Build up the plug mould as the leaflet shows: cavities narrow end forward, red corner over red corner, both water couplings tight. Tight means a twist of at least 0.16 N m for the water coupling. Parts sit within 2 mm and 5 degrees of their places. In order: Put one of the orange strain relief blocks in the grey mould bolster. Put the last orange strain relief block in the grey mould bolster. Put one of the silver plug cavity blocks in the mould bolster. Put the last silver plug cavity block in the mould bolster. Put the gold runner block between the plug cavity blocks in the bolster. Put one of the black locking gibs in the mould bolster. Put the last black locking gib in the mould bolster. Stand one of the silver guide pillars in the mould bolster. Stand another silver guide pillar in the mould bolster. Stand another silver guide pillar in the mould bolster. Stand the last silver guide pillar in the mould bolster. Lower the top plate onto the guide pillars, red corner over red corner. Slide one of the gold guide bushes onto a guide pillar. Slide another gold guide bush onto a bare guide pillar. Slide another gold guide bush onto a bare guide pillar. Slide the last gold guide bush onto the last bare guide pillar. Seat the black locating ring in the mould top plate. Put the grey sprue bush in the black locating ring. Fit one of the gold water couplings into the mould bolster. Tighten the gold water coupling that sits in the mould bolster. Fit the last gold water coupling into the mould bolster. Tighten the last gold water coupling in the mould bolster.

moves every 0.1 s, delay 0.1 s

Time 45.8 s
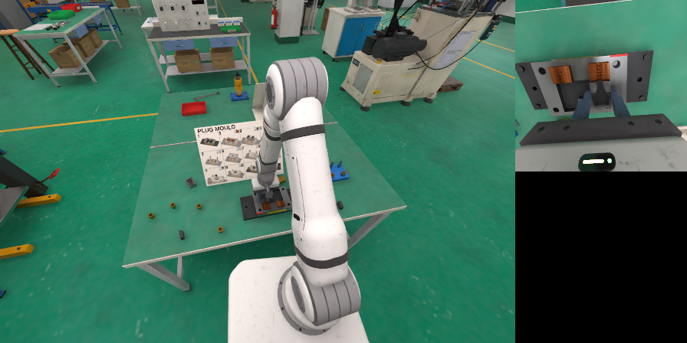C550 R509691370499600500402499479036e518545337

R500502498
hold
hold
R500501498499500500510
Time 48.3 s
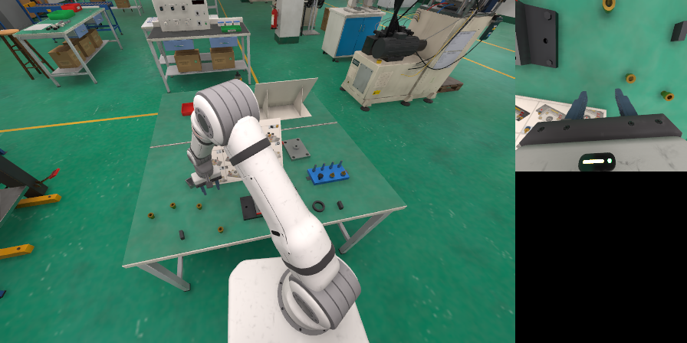C550 R446682375501600500412500452052e486553329

R452506532500491501500
R454509534501492500500
R459514535501493500500
R465518534501494501500
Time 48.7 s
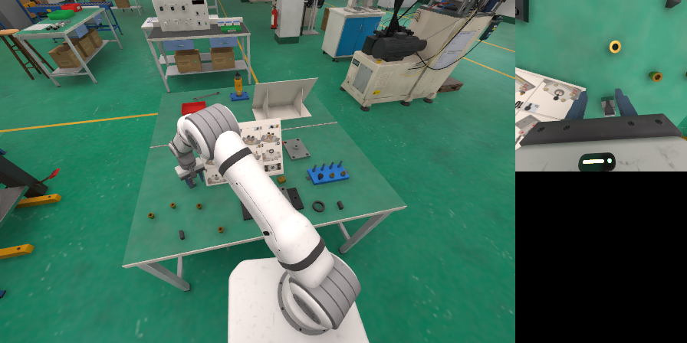C550 R426685388501600500419500441052e476569334

R474521527
R483523518500499501500
R492519510
R497513505
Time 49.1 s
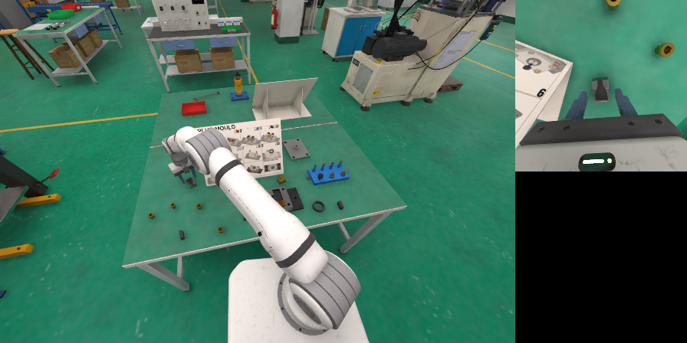C550 R414693399500600500422500437052e470588340

R500506501
hold
hold
hold
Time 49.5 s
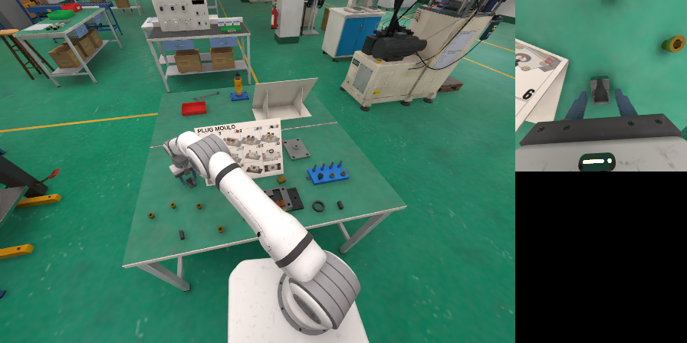C550 R413697400500600500422500437052e469592341

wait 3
R500504501
R500508501
R501510501
R500507500
